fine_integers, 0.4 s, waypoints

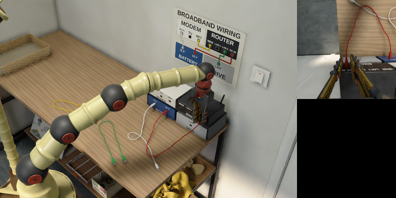R 820 -39 143, 1 -1 -100, -34 94 -1, 25. Camera 24 -1048 1277, 36 69 -62, 89 -45 0
81995,-3893,14344,-5420,30833,-136,2479

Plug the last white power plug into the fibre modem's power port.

77003,-4954,17673,-1686,29033,-482,2982
